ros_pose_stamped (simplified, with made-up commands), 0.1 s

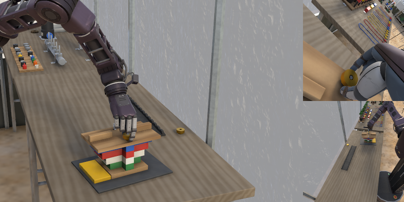R 309 -510 127, 0 0 -100, -17 -98 0, 19, tips 12 17 105, 13 60 105, 5 37 60, -8 34 51, -18 32 47. Base. Camera -357 -1494 676, 57 75 -35, 80 -60 2
pose: {position: {x: 0.3087, y: -0.5102, z: 0.1271}, orientation: {x: 0.996, y: -0.087, z: 0.001, w: 0.001}}
gripper: {position: 0.0187}
thumb: {thumb_x: 0.0119, thumb_y: 0.0170, thumb_z: 0.1046}
index: {index_x: 0.0134, index_y: 0.0598, index_z: 0.1052}
middle: {middle_x: 0.0053, middle_y: 0.0368, middle_z: 0.0597}
ring: {ring_x: -0.0081, ring_y: 0.0336, ring_z: 0.0515}
little: {little_x: -0.0175, little_y: 0.0323, little_z: 0.0467}
base: {forward: 0.0000, left: 0.0000, turn_left: 0.000}

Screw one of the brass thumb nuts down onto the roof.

pose: {position: {x: 0.3096, y: -0.5107, z: 0.1275}, orientation: {x: 0.996, y: -0.086, z: 0.001, w: 0.001}}
gripper: {position: 0.0182}
thumb: {thumb_x: 0.0117, thumb_y: 0.0167, thumb_z: 0.1046}
index: {index_x: 0.0127, index_y: 0.0608, index_z: 0.1052}
middle: {middle_x: 0.0054, middle_y: 0.0365, middle_z: 0.0612}
ring: {ring_x: -0.0081, ring_y: 0.0336, ring_z: 0.0544}
little: {little_x: -0.0180, little_y: 0.0325, little_z: 0.0480}
base: {forward: 0.0000, left: 0.0001, turn_left: 0.000}
